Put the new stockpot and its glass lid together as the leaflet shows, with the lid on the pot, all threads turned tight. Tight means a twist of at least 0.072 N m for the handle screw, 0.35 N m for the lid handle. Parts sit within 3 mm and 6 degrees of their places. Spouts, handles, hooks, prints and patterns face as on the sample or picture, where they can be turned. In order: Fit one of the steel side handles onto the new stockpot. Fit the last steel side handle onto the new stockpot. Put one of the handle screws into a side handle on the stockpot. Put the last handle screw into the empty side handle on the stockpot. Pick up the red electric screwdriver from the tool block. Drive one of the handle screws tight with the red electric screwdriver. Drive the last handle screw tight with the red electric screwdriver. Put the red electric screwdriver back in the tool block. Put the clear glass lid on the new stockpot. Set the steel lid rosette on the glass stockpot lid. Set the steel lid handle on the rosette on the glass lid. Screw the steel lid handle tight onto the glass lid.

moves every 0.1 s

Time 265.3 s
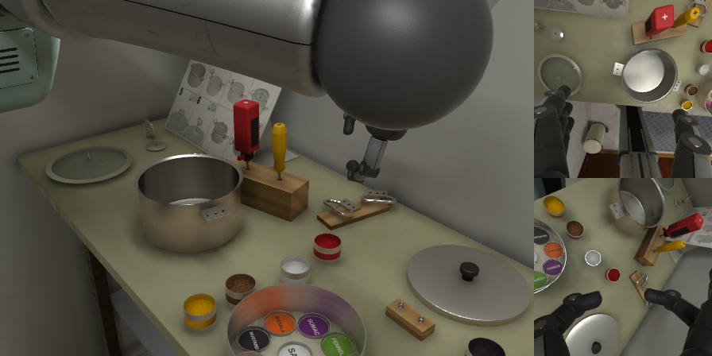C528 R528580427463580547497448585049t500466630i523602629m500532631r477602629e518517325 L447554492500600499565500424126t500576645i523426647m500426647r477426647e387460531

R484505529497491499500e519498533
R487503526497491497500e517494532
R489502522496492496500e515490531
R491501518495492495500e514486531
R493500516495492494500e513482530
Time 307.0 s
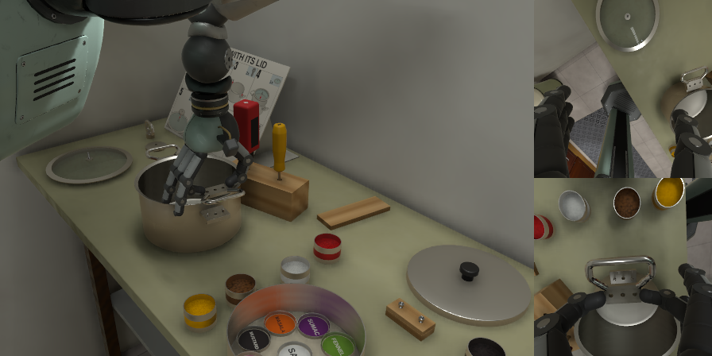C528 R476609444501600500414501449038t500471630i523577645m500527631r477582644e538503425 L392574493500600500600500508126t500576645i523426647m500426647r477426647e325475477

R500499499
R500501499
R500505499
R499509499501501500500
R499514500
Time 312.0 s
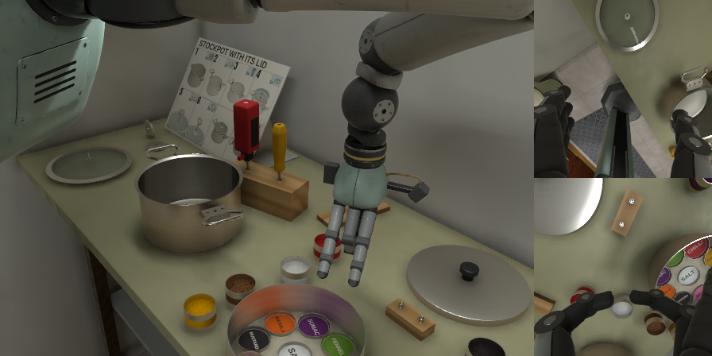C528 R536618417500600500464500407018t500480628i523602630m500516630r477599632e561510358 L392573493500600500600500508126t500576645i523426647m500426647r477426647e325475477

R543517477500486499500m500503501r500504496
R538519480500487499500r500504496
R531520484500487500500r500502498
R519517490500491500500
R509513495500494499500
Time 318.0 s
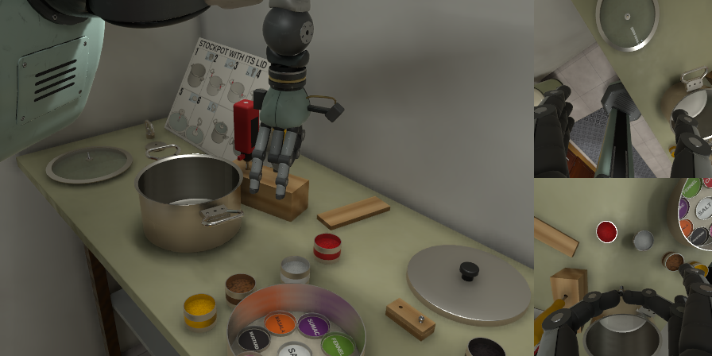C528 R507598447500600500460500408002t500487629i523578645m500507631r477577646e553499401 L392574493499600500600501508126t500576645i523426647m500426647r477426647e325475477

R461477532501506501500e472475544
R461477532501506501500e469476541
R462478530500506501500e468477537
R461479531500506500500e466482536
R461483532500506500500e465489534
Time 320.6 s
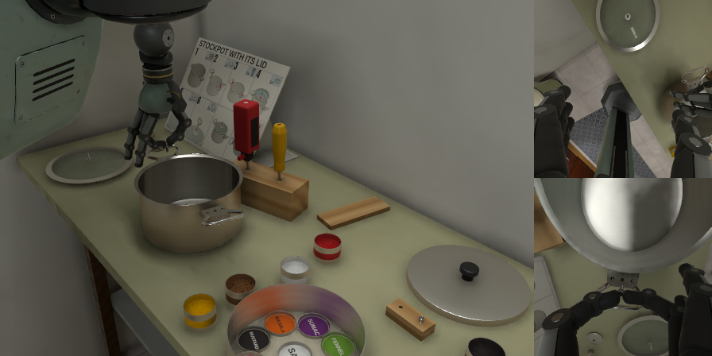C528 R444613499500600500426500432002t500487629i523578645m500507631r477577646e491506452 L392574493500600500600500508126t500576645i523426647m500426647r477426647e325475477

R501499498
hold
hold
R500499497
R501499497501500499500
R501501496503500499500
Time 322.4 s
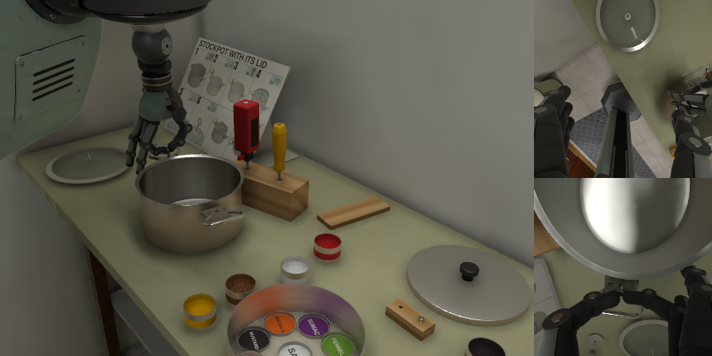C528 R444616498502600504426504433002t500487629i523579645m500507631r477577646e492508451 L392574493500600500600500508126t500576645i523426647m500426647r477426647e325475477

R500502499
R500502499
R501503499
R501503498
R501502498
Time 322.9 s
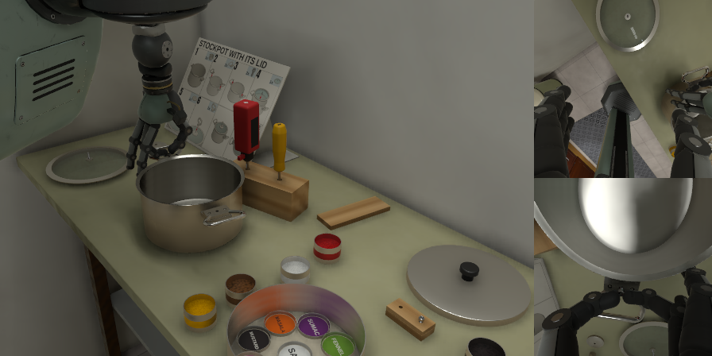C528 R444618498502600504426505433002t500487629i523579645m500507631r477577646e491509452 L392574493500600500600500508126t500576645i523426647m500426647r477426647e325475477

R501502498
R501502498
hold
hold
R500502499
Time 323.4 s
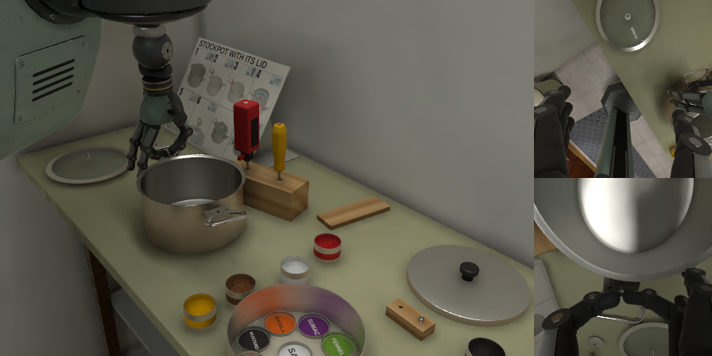C528 R445618498502600504426505433002t500487629i523579645m500508630r477577646e491509452 L392573493500600500600500508126t500576645i523426647m500426647r477426647e325475477

hold
hold
hold
hold
hold
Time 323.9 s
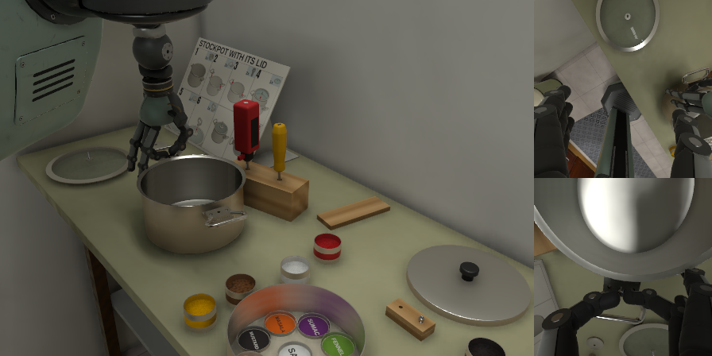C528 R445618498503600504426505433002t500487629i523578645m500508630r477577646e491509452 L392574493500600500600500508126t500576645i523426647m500426647r477426647e325475477

hold
hold
R500500499500506500500
R500500499500513500500
R500500499501515501500
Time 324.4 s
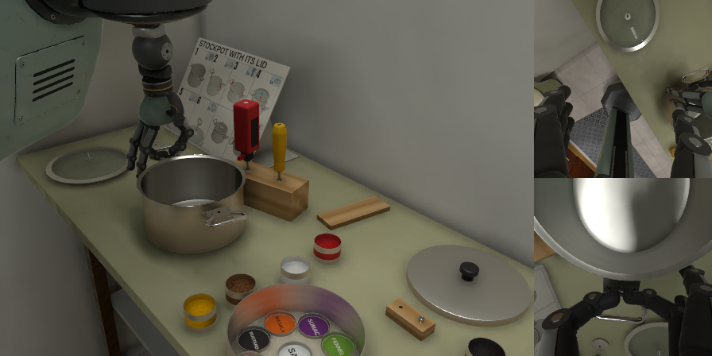C528 R445618498503600504421505439002t500487629i523578645m500508630r477577646e491510452 L392574493500600500600500508126t500576645i523426647m500426647r477426647e325475477

R501500498501514501500
R501501498500510500500
R501501498500506500500
hold
hold
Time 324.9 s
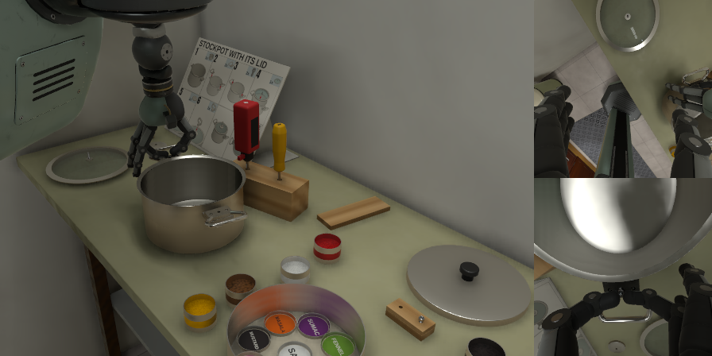C528 R445618498503600504412505452003t500487629i523578645m500508630r477577646e492512451 L392574493500600500600500508126t500576645i523426647m500426647r477426647e325475477

R500500498t500505497m500494497
R500499498t500502499m500498499
R500498498t500499500m500501500
R500497498
R500493498t500498500
R501487498500501500500m500502500
R505472495500503500500t500497500i500506497m500505500r500506497
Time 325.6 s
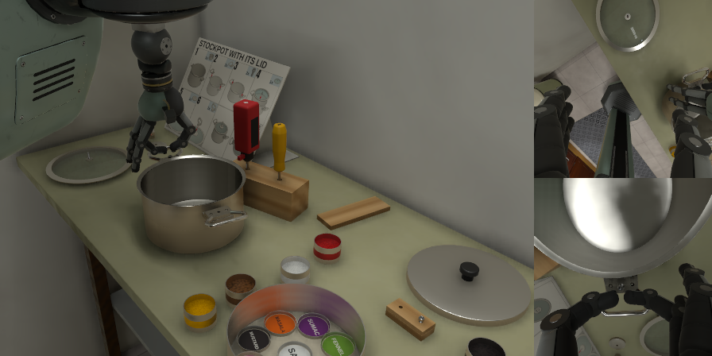C528 R445614497503600504412505453006t500486629i523578645m500509630r477577646e493510451 L392574493500600500600500508126t500576645i523426647m500426647r477426647e325475477

R510458491500505500500t500494500i500514492m500509500r500514492
R515450487500508501500t500494500i500519488r500514492e522464492
R518450484499510501500t500496500i500517489r500513492e522458489
R521453481499510501500i500512492m500503500r500512491e521458486
R524456478499511500500i500507494r500511492e525462482
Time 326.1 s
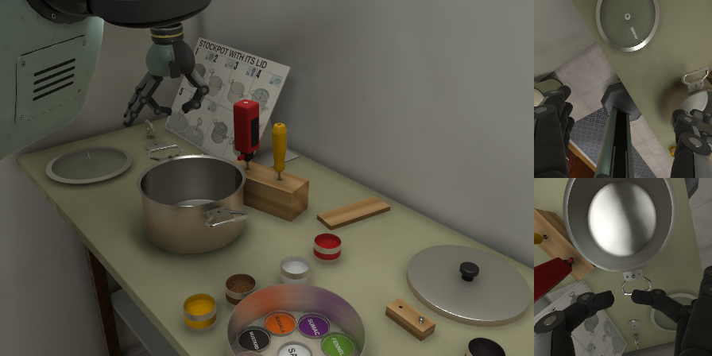C528 R455589489503600504405504468019t500480629i523600631m500518630r477596634e505491446 L392574493500600500600500508126t500576645i523426647m500426647r477426647e325475477

R531469472499511500500e532475479
R537482467499511500500i500503497
R541494465499511501500r500501499
R542501464499510501500i500504496
R542507463499510500500i500504496
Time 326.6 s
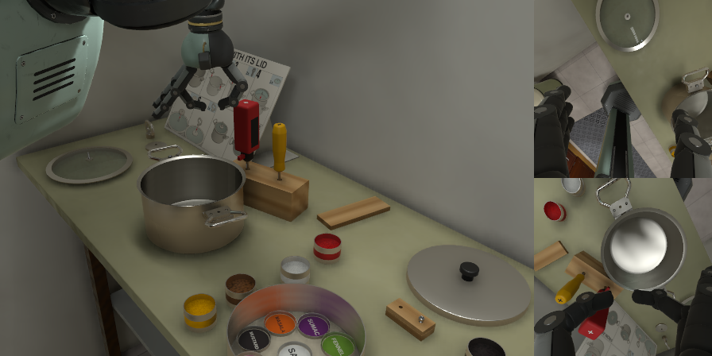C528 R475583472503600502401503488021t500480629i523599632m500518630r477601631e527484431 L392574493500600500600500508126t500576645i523426647m500426647r477426647e325475477

R540512464499510500500r500502498e535507470
R539517464499511500500e533510469
R539518465500511500500i500504496e531512467
R539519466500510500500
R538519466499510500500
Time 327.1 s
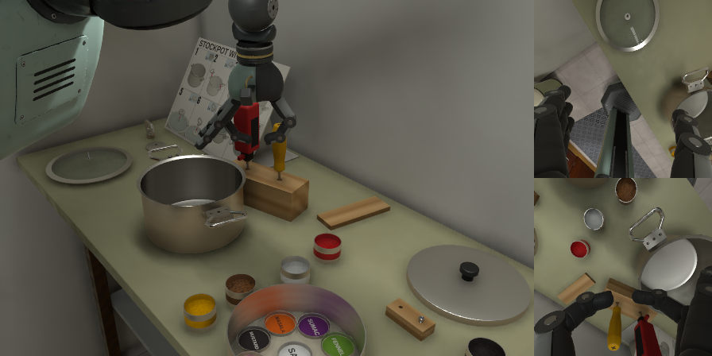C528 R495591456503600501400502506021t500480629i523599633m500518630r477601631e545490413 L392573493500600500600500508126t500576645i523426647m500426647r477426647e325475477

R539520464499510500500
R539519465500510500500i500504496
R539519465500510500500
R538519465500510500500
R538519465500510500500
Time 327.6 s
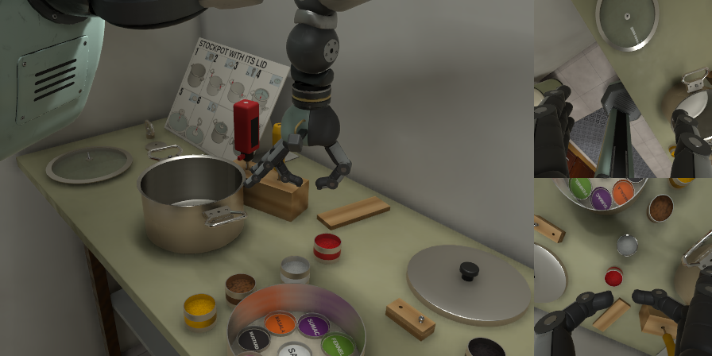C528 R518604436501600501404501527021t500480629i523598633m500518630r477601631e558500386 L392573493500600500600500508126t500576645i523426647m500426647r477426647e325475477

R538519466499510500500i500504496
R537519466499510500500
R538519465500510500500
R539519465500510500500
R538519464500510500500i500504496
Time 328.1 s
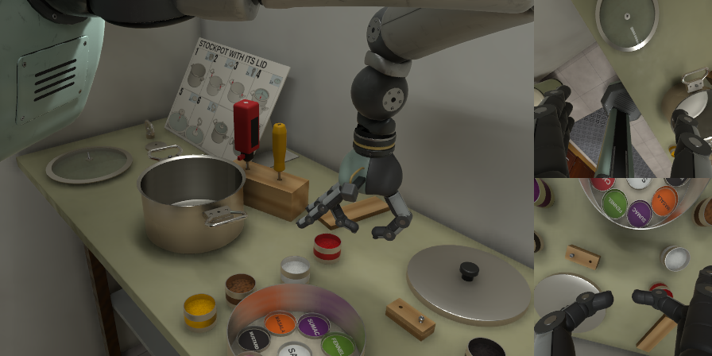C528 R539614418500600500410500545021t500480629i523598633m500518630r477601631e561508358 L392573493500600500600500508126t500576645i523426647m500426647r477426647e325475477

R537519465500511499500
R537520466500511499500i500506494
R532521471500509500500
R526522475500508500500
R518518483500506499500i500504496
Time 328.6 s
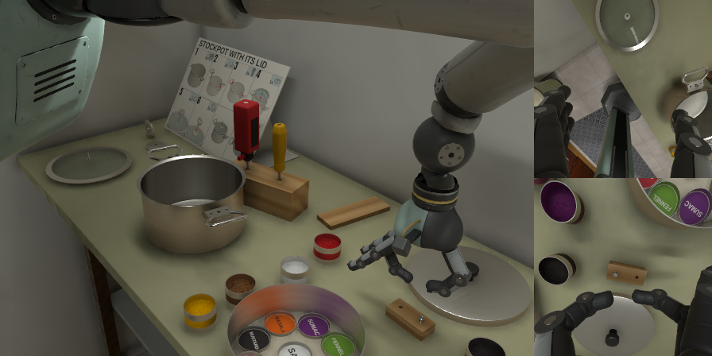C528 R557626402500600500420500560021t500480629i523599632m500518630r477601631e557512341 L392573493500600500600501508126t500576645i523426647m500426647r477426647e325475477

R509513491500504499500
R503507496
hold
hold
Ri500504496
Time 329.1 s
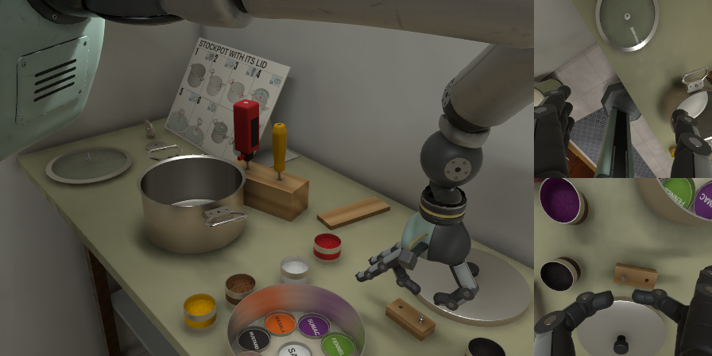C528 R559629401500600500421500562021t500480629i523598633m500518630r477601631e557513341 L392573493499600500600501508126t500576645i523426647m500426647r477426647e325475477

hold
hold
R498499500
R497499501i500504496
hold
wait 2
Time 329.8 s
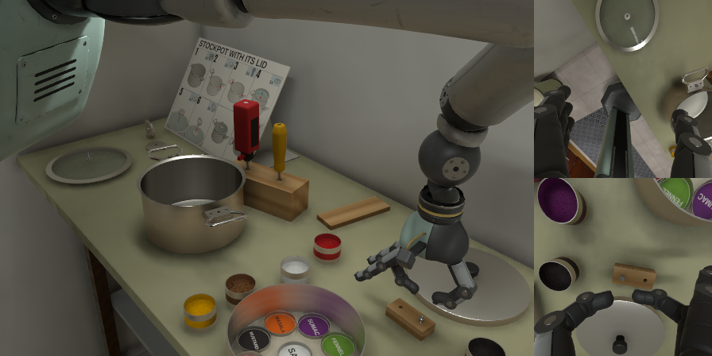C528 R558629402500600500421500562021t500480629i523598633m500518630r477601631e557513342 L392573493499600500600501508126t500576645i523426647m500426647r477426647e325475477

R499503499i500504496
R499508499
R499513499
R498516499
R498517499i500504496
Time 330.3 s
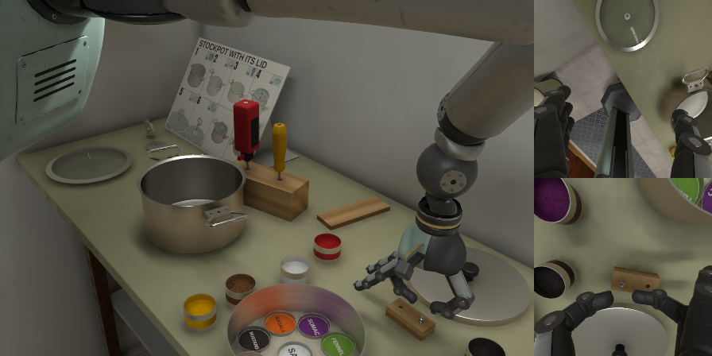C528 R558635401500600500421500562021t500480629i523598633m500518630r477601631e558513345 L392573493499600500600501508126t500576645i523426647m500426647r477426647e325475477

R499514500
R499507499e500503504
Re499502499
hold
R499499500i500504496
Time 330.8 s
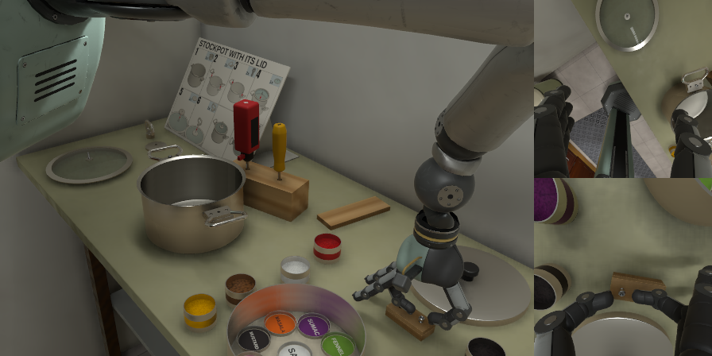C528 R558639401500600500421500562021t500480629i523597634m500518630r477601631e559514347 L392573493500600500600501508126t500576645i523426647m500426647r477426647e325475477

hold
Rt500502500i500505495m500498500r500502498
R499500500t500505500m500495500
hold
Rt500504500m500495500
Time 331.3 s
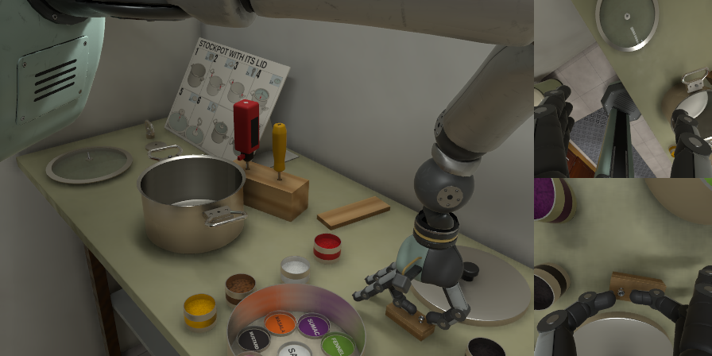C528 R558639402500600500421500562014t500483629i523598634m500515630r477600631e559514348 L392573493499600500600501508126t500576645i523426647m500426647r477426647e325475477

Rt500504500m500495500
Rm500495500
R499499499t500504500m500495500
Rt500504500m500495500
Rt500504500m500495500
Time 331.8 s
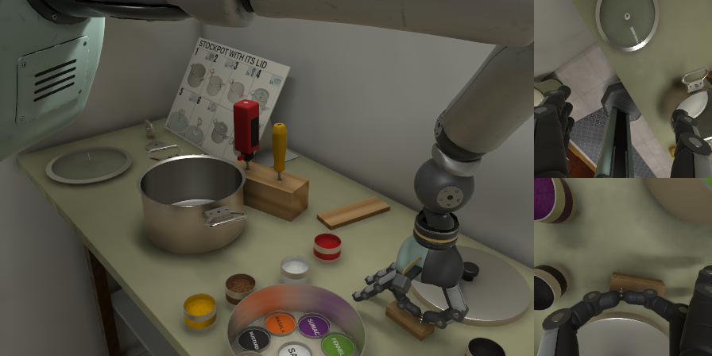C528 R558639402500600500421500562003t500487629i523598633m500508631r477600631e559514348 L392573493499600500600501508126t500576645i523426647m500426647r477426647e325475477

Rt500500499m500499500
Rt500501498i500504496m500496497r500502498
Rt500503496i500501499m500493495r500499501
Rt500505496i500498502m500492494r500495504
Ri500495503r500493506
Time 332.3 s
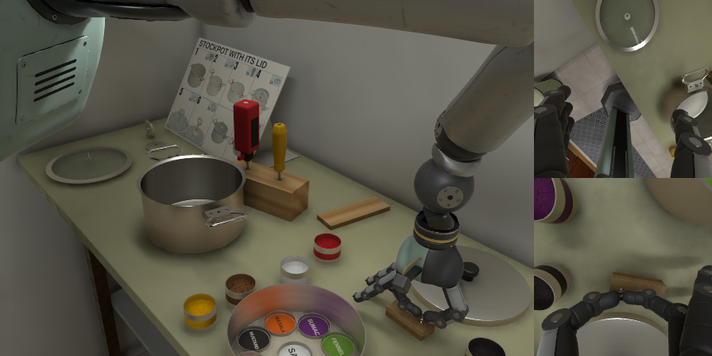C528 R558639402500600500421500562002t500487629i523596635m500507630r477598633e559514348 L392573493499600500600501508126t500576645i523426647m500426647r477426647e325475477

R499497499t500506497i500495504m500492496r500493506
R499494499i500495503r500493505
R499490500i500493504
R498485500i500497502m500492495
R495471501500497500500
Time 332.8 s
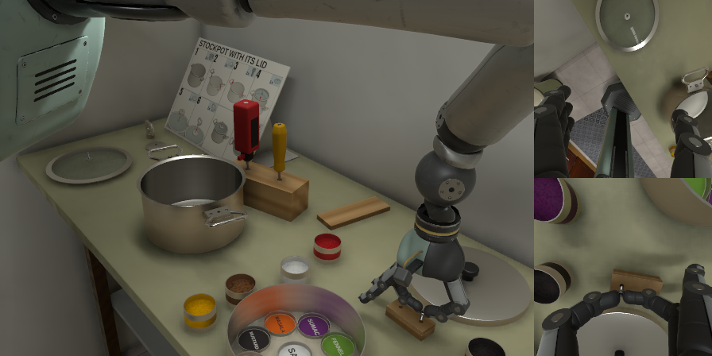C528 R558637402500600500421500562002t500487629i523586642m500507631r477587641e558513345 L392573493499600500600501508126t500576645i523426647m500426647r477426647e325475477

R490460505500493501500
R478463511500487501500
R466473517500483500500
R459481522500482500500
R456484524500482500500
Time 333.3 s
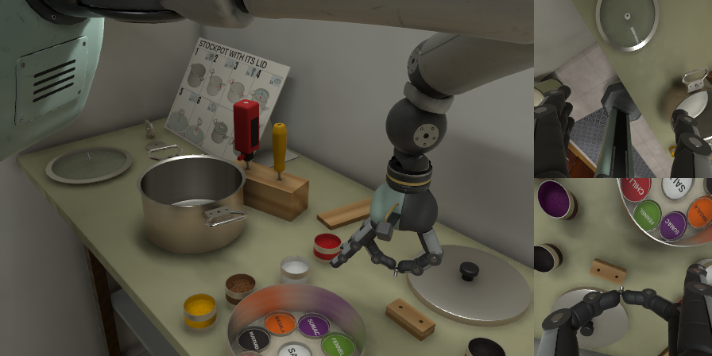C528 R547620407500600501410500544002t500487629i523587641m500507631r477586642e558512344 L392573493499600500600501508126t500576645i523426647m500426647r477426647e325475477

R456486523500481500500
R456486522500481500500
R455486522500482501500
R456486522500482501500e502496550
R456486523500482500500
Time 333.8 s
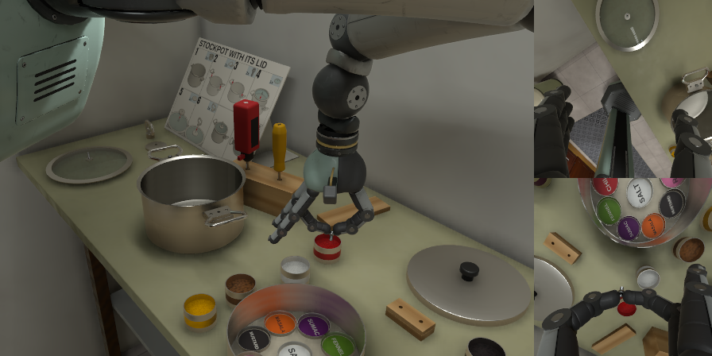C528 R524613419500600500401500511002t500487629i523587641m500507631r477586642e561511366 L392573493499600500600501508126t500576645i523426647m500426647r477426647e325475477

R456487523500482500500
R454489524500482501500
R454491524500482501500
R455493523500482501500e480488564
R454495522500481500500e474486565
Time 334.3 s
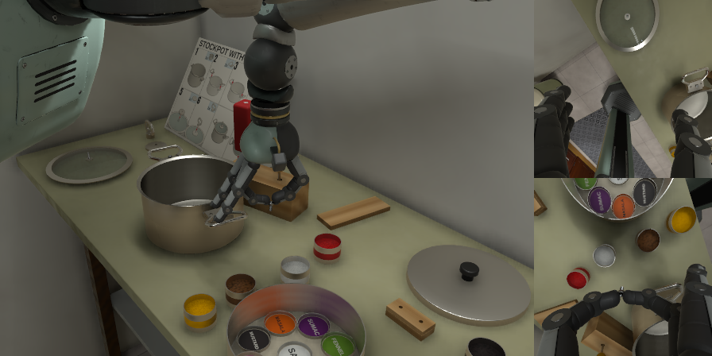C528 R497607433500600500404500473002t500487629i523587641m500507631r477586642e555508397 L392573493499600500600501508126t500576645i523426647m500426647r477426647e325475477

R455496523500482500500e471493558
R456499521500482501500
R464506518501483501500
R475513512500486500500
R486514506500490500500
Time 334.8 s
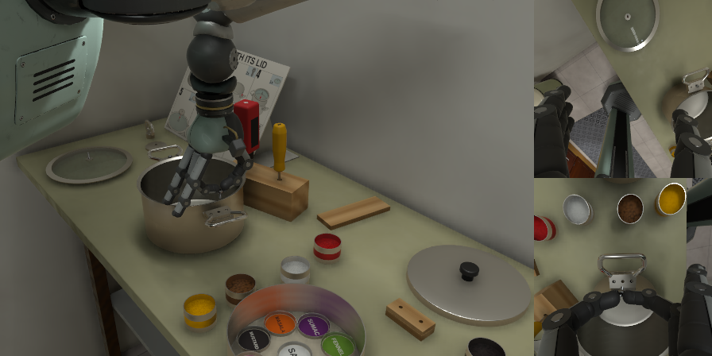C528 R477609443500600499417500444002t500487629i523587641m500507631r477586642e541509422 L392574493500600500600500508126t500576645i523426647m500426647r477426647e325475477

R493512502501494500500
R498507500501497500500
hold
hold
hold
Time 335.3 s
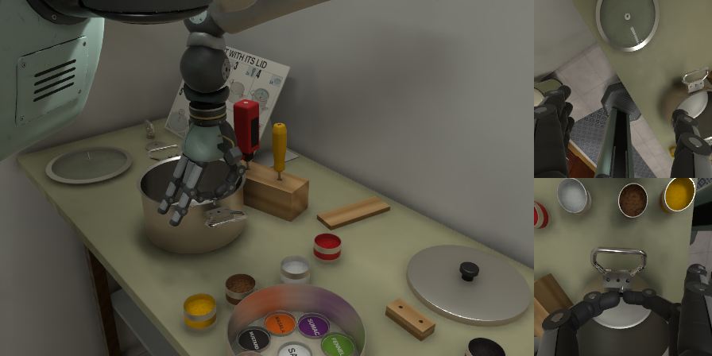C528 R475613444500600500421500439002t500487629i523587641m500507631r477586642e539511424 L392574493500600500600500508126t500576645i523426647m500426647r477426647e325475477

hold
hold
R501500498
R502500498
hold
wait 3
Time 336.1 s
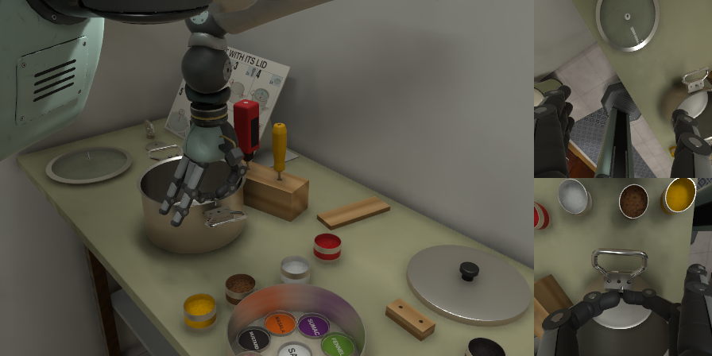C528 R476613444500600500421500439002t500487629i523587641m500507631r477586642e539512424 L392574493500600500600500508126t500576645i523426647m500426647r477426647e325475477

R501500499501500499500
R502502499503500497500
R502503499503500497500
R501505499502500498500
R501507499
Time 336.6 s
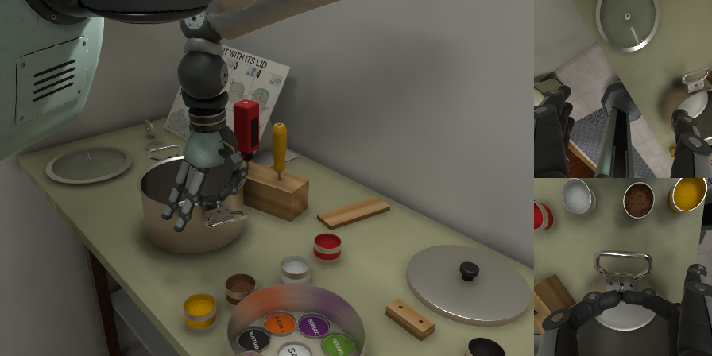C528 R476615444504600503421505439002t500487629i523587641m500507631r477586642e538512425 L392574493500600500600500508126t500576645i523426647m500426647r477426647e325475477

R501505499501500499500
hold
hold
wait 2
R500500498
R500501499
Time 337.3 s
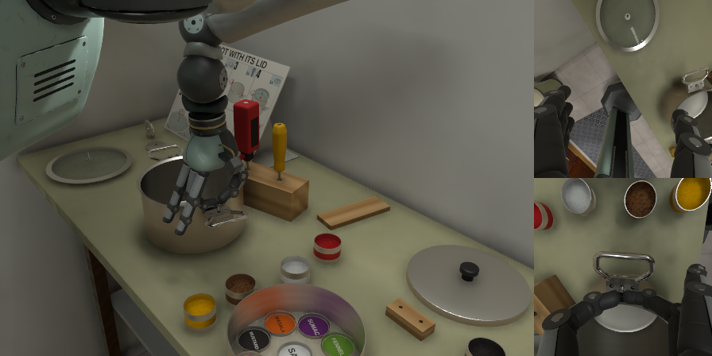C528 R477616444505600504421506439002t500487629i523587641m500507631r477586642e537513426 L392574493500600500600500508126t500576645i523426647m500426647r477426647e325475477

hold
R499501500
R499502500
R500502499
R500502499
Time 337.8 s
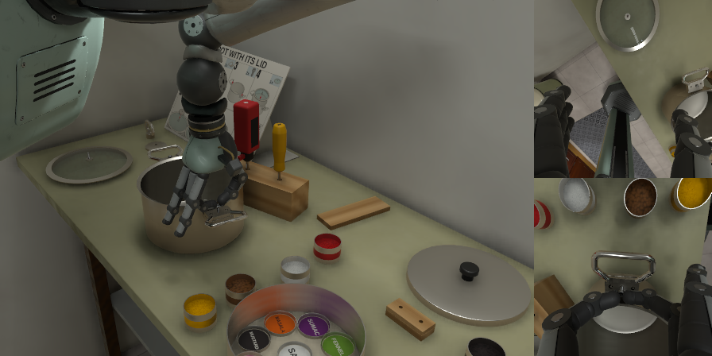C528 R476617444505600504421506439002t500487629i523587641m500507631r477586642e537514426 L392574493500600500600500508126t500576645i523426647m500426647r477426647e325475477

R500502499
R500502498
R501502498
R501502499
R500502499
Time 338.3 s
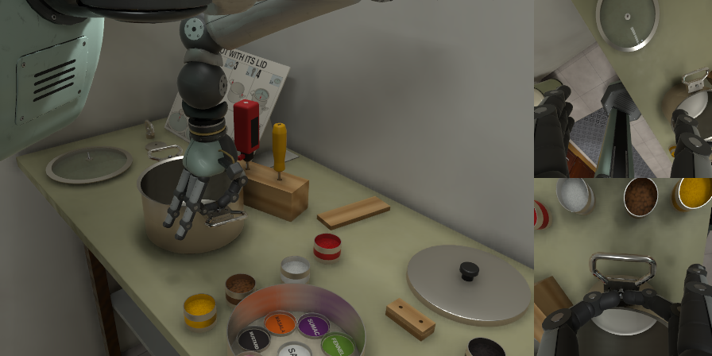C528 R476618444505600504421506439002t500487629i523587641m500508631r477586642e537515426 L392574493500600500600500508126t500576645i523426647m500426647r477426647e325475477

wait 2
R500500499t500503499i500501499m500495498r500501499
R500499499t500500501i500501500m500499500r500501500
R500498499t500499500m500501500
R500498499r500502499
R500495499t500498500m500502500
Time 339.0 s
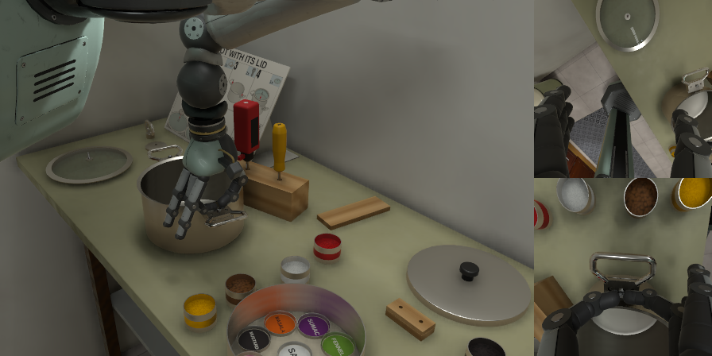C528 R476618444505600504421506439003t500487630i523587641m500508631r477586642e537515426 L392574493500600500600500508126t500576645i523426647m500426647r477426647e325475477

R500492499t500497500i500505497m500505500r500505497
R500488499t500494500i500510493m500508500r500508494e500489501
R500485499t500493499i500510493m500508500r500510493
R499487499t500496499i500510492m500506500r500506495
R500491499i500505496r500511491e499488502
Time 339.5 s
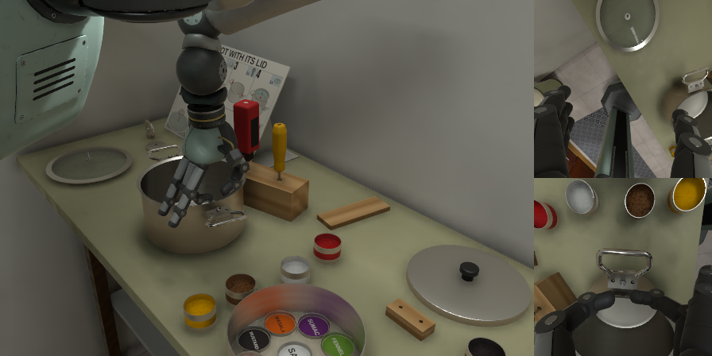C528 R476612444505600504421506439018t500481629i523597634m500516631r477593637e537510426 L392574493500600500600500508126t500576645i523426647m500426647r477426647e325475477

R500495499i500504496
Ri500503497
Ri500503497r500507494
Ri500503498r500504496
Rt500500501i500504497
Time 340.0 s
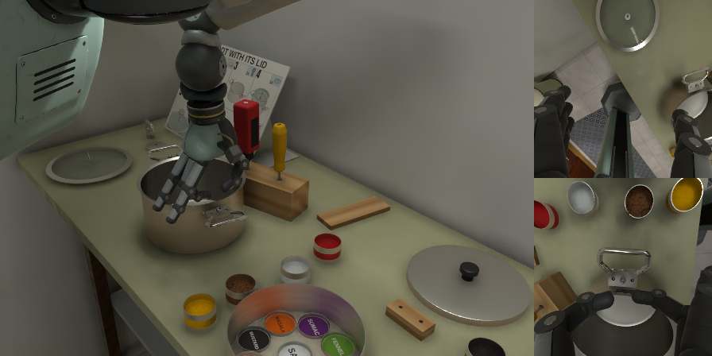C528 R477611444505600504421506439020t500480628i523599632m500518631r477601631e537508426 L392574493500600500600500508126t500576645i523426647m500426647r477426647e325475477

Rt500494507i500499500m500507506r500498502
Rt500479516i500489508m500524516r500489509
Rt500459518i500481512m500543517r500478514
Rt500453511i500479511m500548509r500475514
Rr500482509
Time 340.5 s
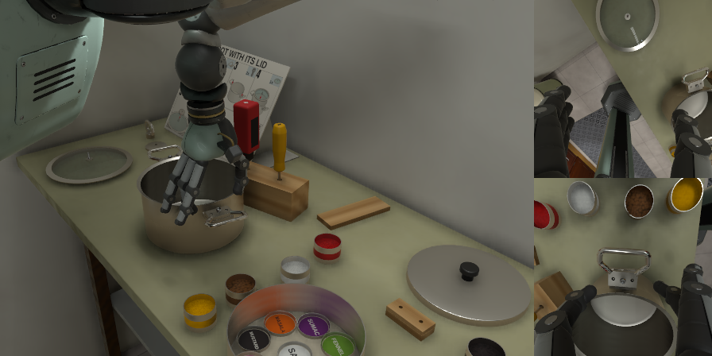C528 R477611444505600504421506439091t500447648i523582645m500556649r477583643e537508426 L392574493500600500600500508126t500576645i523426647m500426647r477426647e325475477

Rt500478498i500493502r500491504
Rt500489497i500498500m500506499
hold
R500499499t500499499i500498500m500498500r500498500 Lt500498500i500502500m500502500r500502500
R500495500t500504499i500495500m500494500r500494500 Lt500495500i500505500m500505500r500505500
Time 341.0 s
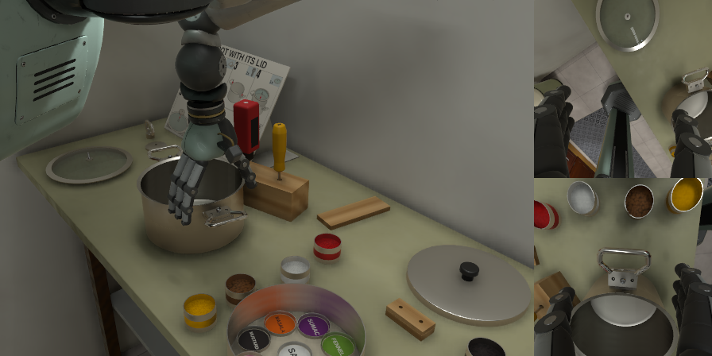C528 R477611444505600504421506439126t500426645i523573647m500573647r477574647e537508426 L392574493500600500600500508126t500575645i523426647m500426647r477426647e325475477

R500491502500499501500t500508500i500492500m500491500r500491500 Lt500492500i500508500m500508500r500508500
R501488506500498501500t500510500i500490500m500490500r500490500 Lt500490500i500510500m500510500r500510500
R502485509500497500500t500510500i500489500m500490500r500490500 Lt500490500i500511500m500511500r500511500
R502481512499497500500t500508500i500489500m500489500r500490500 Lt500491500i500511500m500511500r500511500
R502478515499496501500t500507499i500490499m500490499r500489499e497476500 Lt500493500i500511500m500511500r500511500
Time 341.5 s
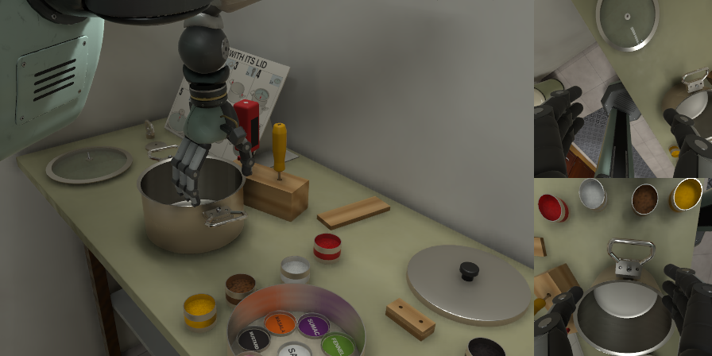C528 R477604449504600504423505436102t500438646i523559647m500558647r477559647e538503426 L392574493500600500600500508104t500562645i523441647m500441647r477441647e325475477

R503476519500496501500t500506500i500489500m500490500r500489500e496469500 Lt500494500i500511500m500511500r500511500
R504474523500495501500t500506500i500489500m500489500r500489500e496474499 Lt500494500i500511500m500511500r500511500
R504474524499495501500t500507499i500489500m500489500r500489500 Lt500493500i500511500m500511500r500511500
R505474525499495500500t500508500i500488500m500489500r500488500 Lt500492499i500511500m500511500r500511500
R504475525500495500500t500509500i500495500m500495500r500495500e493482502 Lt500491499i500505500m500505500r500505500
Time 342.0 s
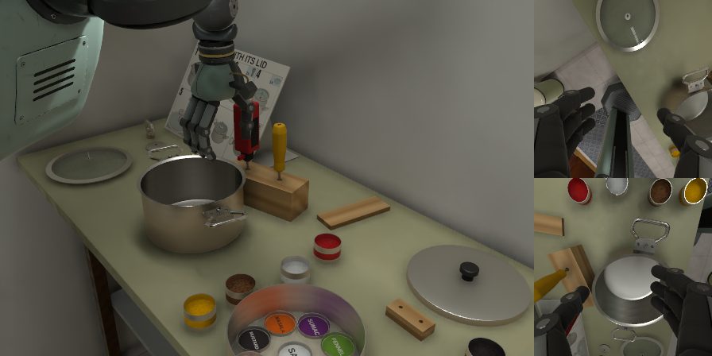C528 R479591461503600502429504429078t500447645i523543647m500542647r477543647e536490425 L392574493500600500600500508079t500554646i523457647m500457647r477457647e325475477

R504476526500495501500t500510500i500495500m500495500r500495500e488476503 Lt500490500i500505500m500505500r500505500
R505481529500495501500t500510500i500497500r500497500e488479504 Lt500490500
R506485532500495500500t500510500m500497500 Lt500499500i500502500m500502500r500502500
R506488532499495500500t500501500i500498500m500498500r500498500 Lt500489499i500508499m500508499r500508499
R506490533499495501500t500500499 Lt500500499i500501500m500501500r500501500
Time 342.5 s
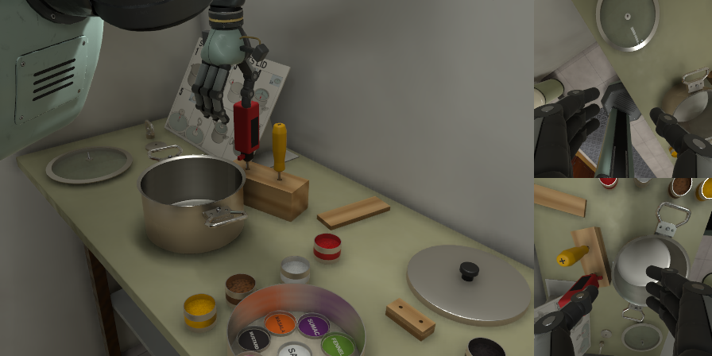C528 R482581478502600501436502423062t500458645i523538647m500538647r477538647e529481428 L392574493500600500600500508064t500544645i523463647m500463647r477463647e325475477

R507492534500495501500t500502500 Lt500497500
R507494532500495500500i500499500m500499500r500499500 Lt500498500i500497500m500497500r500497500
R506495530500495500500t500506500i500497500m500497500r500497500
R504496526500496500500t500502500i500499500m500500499r500499500 Lt500498500
R504496522500497500500t500502500m500501500
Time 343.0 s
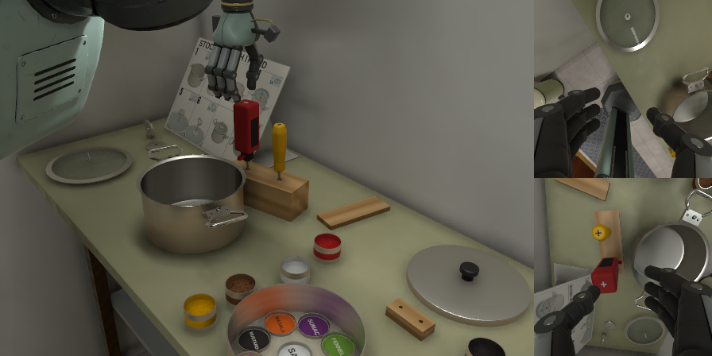C528 R484578495500600500444500417057t500461645i523536647m500536647r477536647e521482435 L392574493500600500600500508060t500540645i523462647m500462647r477462647e325475477

R504497518500497500500i500501500m500501500r500501500
R503498513
R502498509501499500500
R502499504501499500500
hold
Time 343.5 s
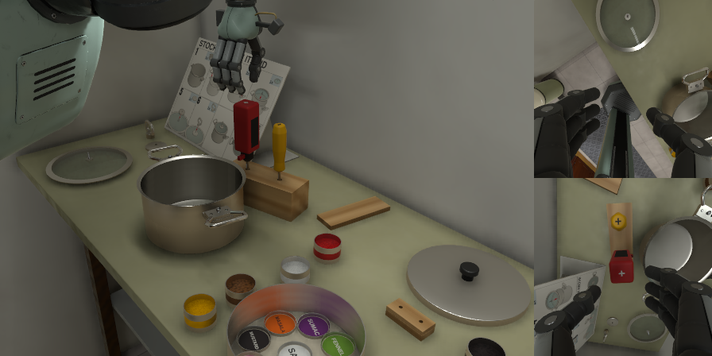C528 R485577503500600500446500416058t500461645i523536647m500537647r477537647e516482438 L392574493500600500600500508060t500540645i523462647m500462647r477462647e325475477

hold
hold
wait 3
R501500497
hold
R500499498
